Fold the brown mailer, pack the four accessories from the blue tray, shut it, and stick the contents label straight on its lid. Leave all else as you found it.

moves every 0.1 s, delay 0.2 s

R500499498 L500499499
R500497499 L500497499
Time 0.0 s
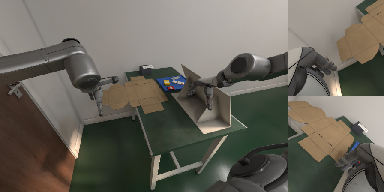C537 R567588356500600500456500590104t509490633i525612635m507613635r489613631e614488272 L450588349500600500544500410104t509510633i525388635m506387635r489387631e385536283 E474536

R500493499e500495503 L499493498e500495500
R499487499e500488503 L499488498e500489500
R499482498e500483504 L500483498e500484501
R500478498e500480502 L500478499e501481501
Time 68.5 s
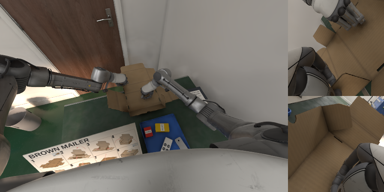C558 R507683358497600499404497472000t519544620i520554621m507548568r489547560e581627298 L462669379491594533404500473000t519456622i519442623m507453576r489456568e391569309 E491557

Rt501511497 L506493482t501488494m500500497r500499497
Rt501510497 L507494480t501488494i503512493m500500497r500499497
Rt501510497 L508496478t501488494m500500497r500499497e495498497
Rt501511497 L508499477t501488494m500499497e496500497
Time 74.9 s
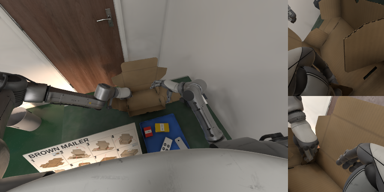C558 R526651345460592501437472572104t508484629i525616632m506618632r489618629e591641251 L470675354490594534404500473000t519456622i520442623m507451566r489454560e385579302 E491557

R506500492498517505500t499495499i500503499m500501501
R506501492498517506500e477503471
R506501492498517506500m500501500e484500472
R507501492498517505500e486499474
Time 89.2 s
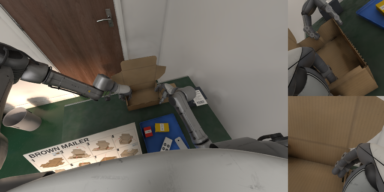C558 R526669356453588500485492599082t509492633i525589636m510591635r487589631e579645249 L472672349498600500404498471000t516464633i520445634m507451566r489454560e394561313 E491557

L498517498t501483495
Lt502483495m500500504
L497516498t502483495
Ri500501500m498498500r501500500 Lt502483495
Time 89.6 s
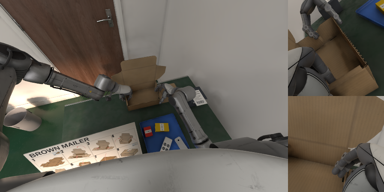C558 R526669356453588500485492599081t509492633i525589636m510591635r487589631e579645250 L472673350498600500404498471001t516466634i519447633m507451563r489454560e395561315 E491557

R500503501t500501501i500506501m497503501r501505501 Lt502483495
R499503502t500500501i500515501m497513501r502514501 Lt502483495
R499504503t500500501i500516500m497516500r502518501 Lt502483495
R499504505m497517499 Lt501483495
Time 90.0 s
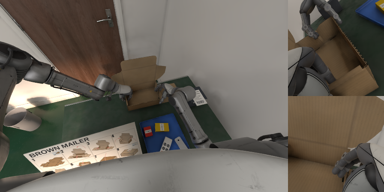C558 R526669357453588500485492599084t509491633i525591636m510591635r487589631e579645250 L472673350497600500404497471001t516467634i519447632m507451563r489454560e395561315 E491557

Ri499506499m495518498r502519499 Lt502483495
R498503503i500505499m496513498r503517497 Lt502482495
Rm496509498r502518496 Lt502482495
Rm496504499r502516496 Lt502482495
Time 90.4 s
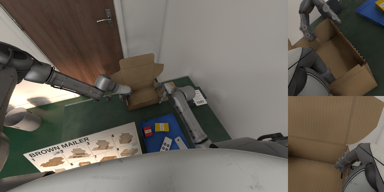C558 R526669357453588500486492599101t509491633i525608636m509609635r488601633e579645251 L472673350497600500404497471002t516467634i519447633m507451563r489454560e395561315 E491557

Rm497500500 Lt502482495
Rm500496501r502511497 Lt502482495
Rm502495501r502507498 Lt502482495
Rm502496501r502505498 Lt502482495
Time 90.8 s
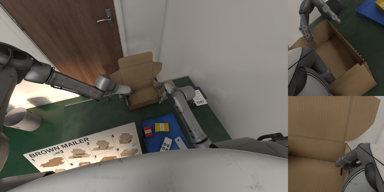C558 R526669357453588500487493599104t509491633i525611635m504617634r489616631e578645251 L472673350497600500404497471002t516467634i519447633m507451563r489454560e395561315 E491557

Rm501497501r502503498 Lt502482495
R498500500501499497500t500497499i500503499m501502500r502505497 L499512498500498498500t502482495
R498498498503499491500t499495498i500504498m500504499r501507497 L501510499500494499500t502482495
R497495496505498486500i500504498m500504498r501506497 L502509500499493499500t502482495
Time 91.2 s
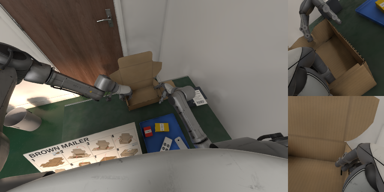C558 R526669357453588500487493599104t509491633i525611635m506612635r489617630e578645250 L472673349497600500404497471002t516467634i519447633m507451563r489454560e395562314 E491557

R498493496505498485500r500502499 Lt502482495
R499491496505499485500r499495502e499500503 L501509499500498499500t502481495i501507497
R498486496505500485500r499494502e499500505 Lt502481495
R499478496505500487500e497500508 Lt502481495
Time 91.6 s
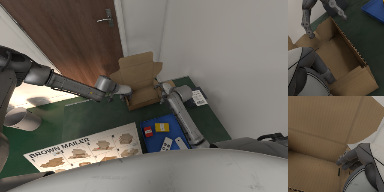C558 R527668356468595505484490598104t508487632i525616633m506616634r490623627e576645250 L473673349497600499407497464002t516468634i519448632m508451563r489454560e394563313 E491557

R501468495503500490500 Lt502481494
R507462497502499493500 Lt502481494
R515460502r500499500 Lt502481494
R517468504 L499506498t502481495
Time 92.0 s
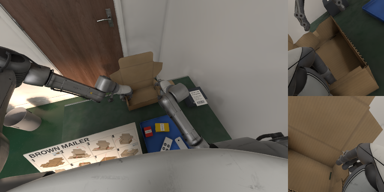C558 R527658354487598512483486598104t508486631i525616633m506616633r489618629e576645252 L473673349497600500407497463003t515468634i519448632m507451563r489454560e394564313 E491557

R510483503 L495499497t502481495
L489495493t502482495
L483495489500501498500t501484495i502510495
L477497484500502499500t501484495
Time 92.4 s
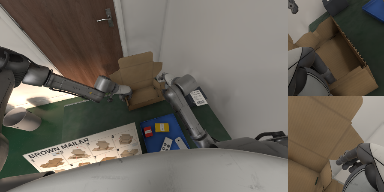C558 R532645355490599512481486597104t508486632i525616633m506616633r489617629e579644258 L472672348497600499407497463002t516466634i518446633m507451565r489454560e392563311 E491557

L473498482500502499500t501484495
L473499482500502499500t501484495
L476500484500502500500t501484495
L483502488500502500500t501484495
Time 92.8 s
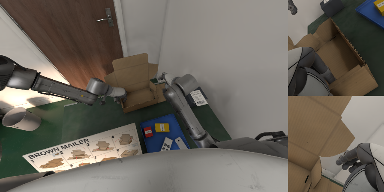C558 R533645354490599512481486597104t508486632i525616633m506616633r489617629e579644258 L463671343498600500406498465002t516466634i519446633m507450565r489454560e384561305 E491557

L495505494t501484495
L503508499t501484495
L506510501t501484495
L505510501t501483495
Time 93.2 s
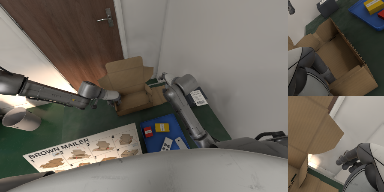C558 R533645355490599512481486597104t508486632i525616633m506616633r489617629e579644258 L456672338498600500406499467002t516466634i519446633m507450565r489454560e378561301 E491557

Lt502481494i501507497
L503509500t502480495
Lt502480495
L503509500t502480495
